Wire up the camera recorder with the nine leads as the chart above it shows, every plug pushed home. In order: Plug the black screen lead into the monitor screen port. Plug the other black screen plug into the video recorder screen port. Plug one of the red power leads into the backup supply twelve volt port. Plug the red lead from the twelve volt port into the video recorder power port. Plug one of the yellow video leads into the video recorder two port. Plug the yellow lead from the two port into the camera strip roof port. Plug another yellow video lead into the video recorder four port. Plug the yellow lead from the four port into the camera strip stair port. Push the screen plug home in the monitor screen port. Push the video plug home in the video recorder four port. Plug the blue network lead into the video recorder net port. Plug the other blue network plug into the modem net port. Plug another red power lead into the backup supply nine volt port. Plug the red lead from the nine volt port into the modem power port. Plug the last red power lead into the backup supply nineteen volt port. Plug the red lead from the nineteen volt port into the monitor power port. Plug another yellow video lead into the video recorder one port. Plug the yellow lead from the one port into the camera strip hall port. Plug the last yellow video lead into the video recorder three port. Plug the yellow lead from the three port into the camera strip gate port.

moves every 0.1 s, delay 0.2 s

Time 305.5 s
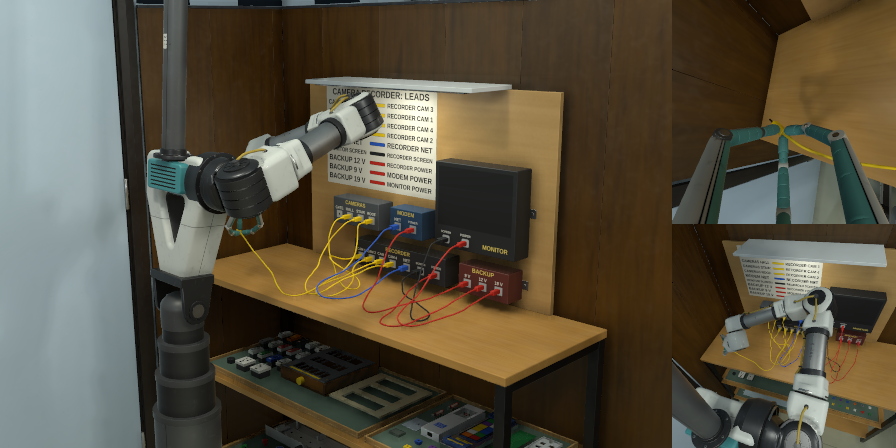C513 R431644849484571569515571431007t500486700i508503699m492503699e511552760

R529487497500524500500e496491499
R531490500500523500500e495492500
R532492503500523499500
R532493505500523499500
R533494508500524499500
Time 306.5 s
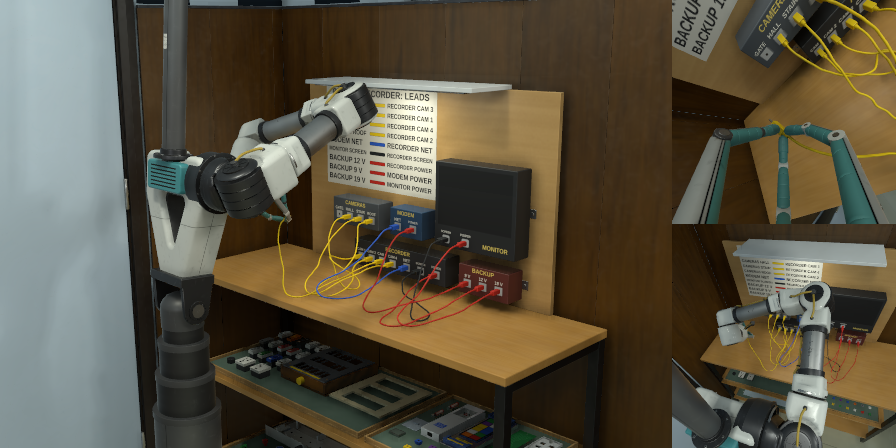C513 R464636851534571562465571439007t500486700i508503699m492503699e507549762

R542501524500518499500
R540502524500513500500
R533502521500507500500
R525501518
R516500513
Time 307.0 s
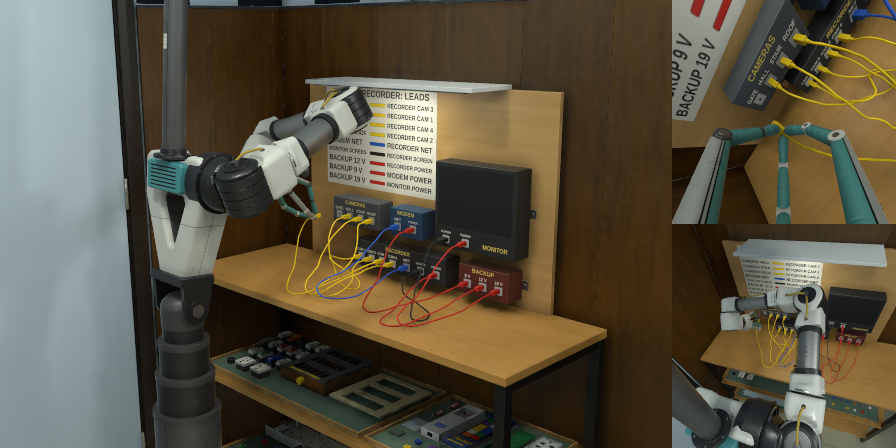C513 R484637860550571550449570450007t500486700i508503699m492503699e506553765

R509500508
R504499504
R501499502
hold
hold
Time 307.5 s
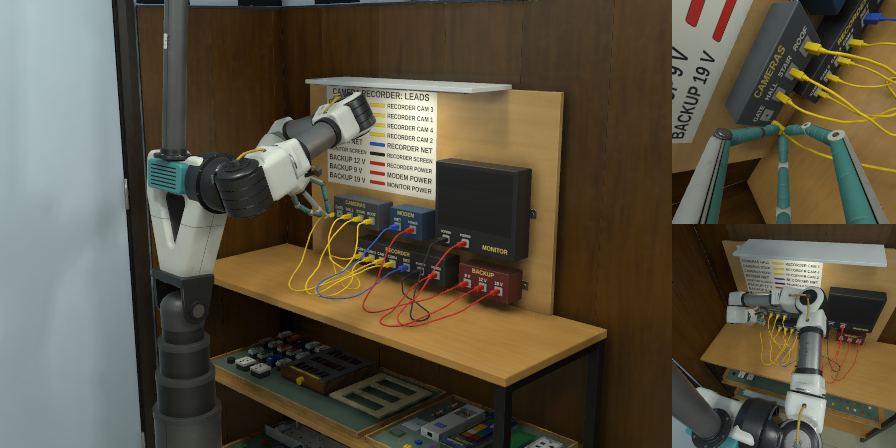C513 R490637864551571549449571451007t500486700i508503699m492503699e507554765

hold
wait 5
R499500502499502501500
R500501503498504502500
R500501504
R500500503
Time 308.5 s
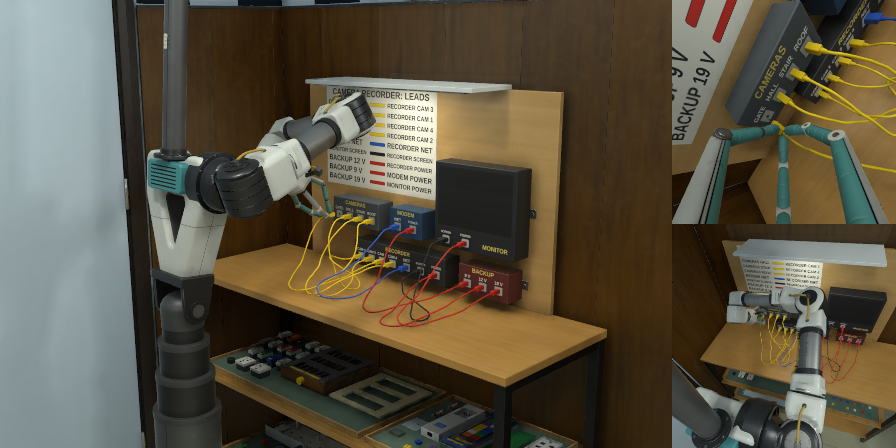C513 R490638865551572547447570451007t500486700i508503699m492503699e506555766

R503499504500501500500
R506499507
R509498510501500498500
R511496512502500497500e498501502
R512493512e498499501
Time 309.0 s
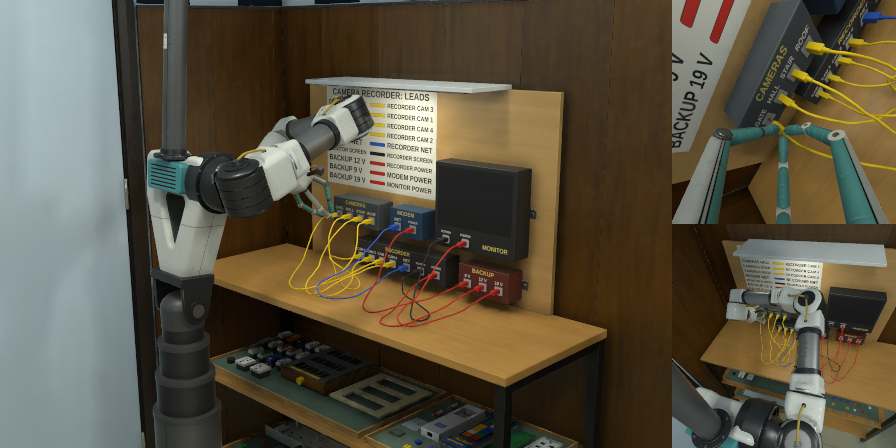C513 R493638867551572546446569452008t500486700i508504699m493504699e506556767

R514491513e499500501
R512494511i492493497m508494497e501501499
R511496509i492489497m507490497
Ri491490497m507491497
Ri493492498
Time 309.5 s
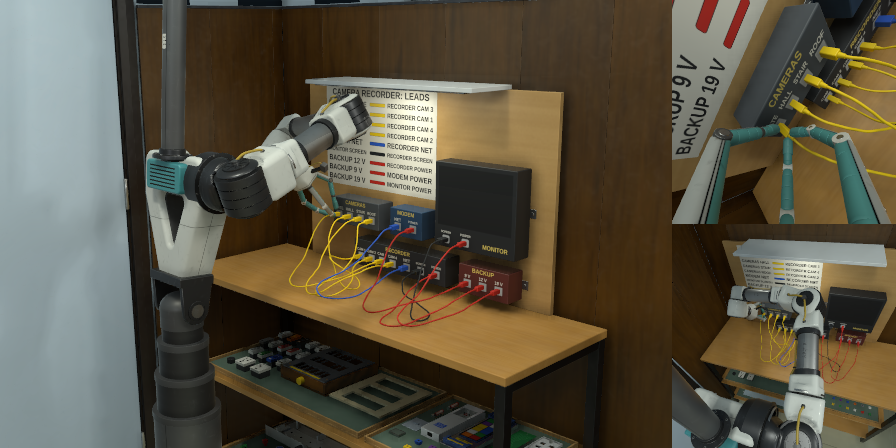C513 R495636870552571547447570452015t500486700i509511700m493511699e505556767

hold
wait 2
R503501502i496495499m503495499
R499502499i500499500m500499500
R496503496t500499500i501500500m499500500
R493501493t500498500i502501500m498501500
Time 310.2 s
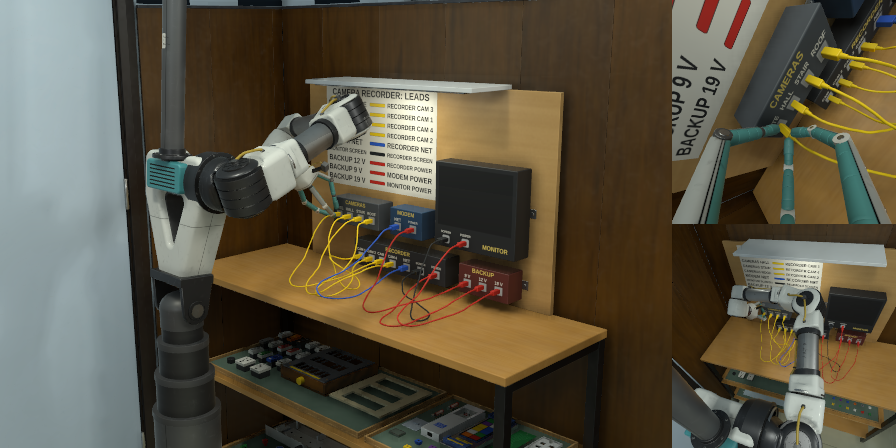C513 R496636871552571547447570452017t500486700i509513700m493513699e505556767

R487495488500499500500t500497500i502502500m498502500
R482486483499497500500t500497500i503502500m498502500
R476477476497493501500t500492500i508502500m491502500
R472473471495489503500t500487500i513502499m486503500
R469472466493484504500t500484500i515503499m483504500
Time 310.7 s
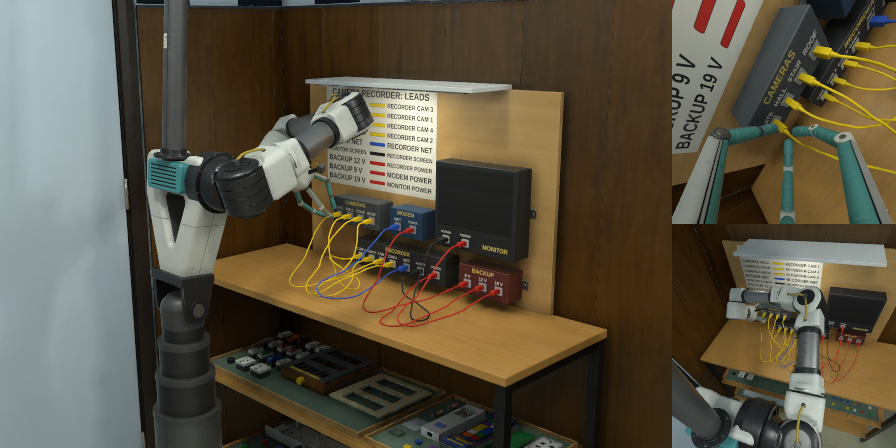C513 R491634866552571548448570451024t500482700i512515700m490514699e506552764

R467471464492481505500t500486500i514504500m485504500
R467472463491480506500t500493500i509503500e520485470
R467473463491480506500t500497500
R467473462491480506500
R466473462492480505500
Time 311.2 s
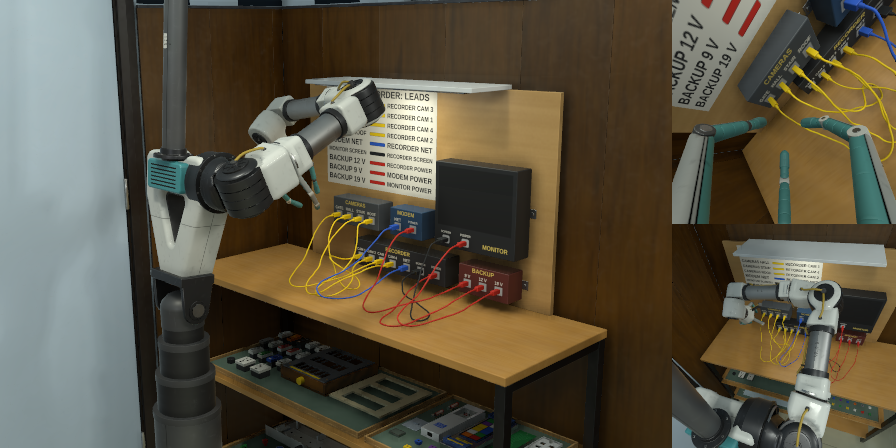C513 R477623851534579551459561432062t500463700i532519700m468519699e514544752

R468474465493484504500
R472476470494488503500
R478478479
R485480486
R492487492
